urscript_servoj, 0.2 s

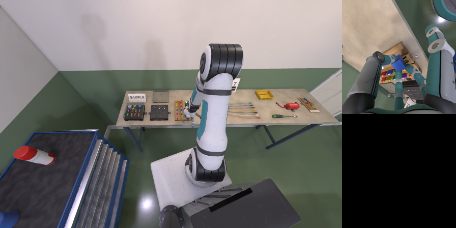R joints 21 31 131 -2 0 -91, 487 -163 928, 29 -11 -95, 32 95 -1, 28, tips 0 -21 147, 89 -29 145, 13 18 146, -14 18 147, -89 -29 145. Torso joints 787. Base. Camera 10 162 1723, 55 -19 -81, -33 -94 0
servoj([0.3650, 0.5330, 2.2855, -0.0320, 0.0055, -1.5816])
rq_move(210)
set_thumb([0.000, -0.021, 0.147])
set_index([0.089, -0.029, 0.145])
set_middle([0.013, 0.018, 0.146])
set_ring([-0.014, 0.018, 0.147])
set_little([-0.089, -0.029, 0.145])
set_torso([0.787])
set_base([0.000, 0.000, 0.0000])

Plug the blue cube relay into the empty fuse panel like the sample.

servoj([0.3647, 0.5318, 2.3234, -0.0138, -0.0918, -1.5990])
rq_move(235)
set_thumb([0.000, -0.012, 0.142])
set_index([0.090, -0.029, 0.145])
set_middle([0.012, 0.011, 0.143])
set_ring([-0.012, 0.011, 0.144])
set_little([-0.090, -0.029, 0.145])
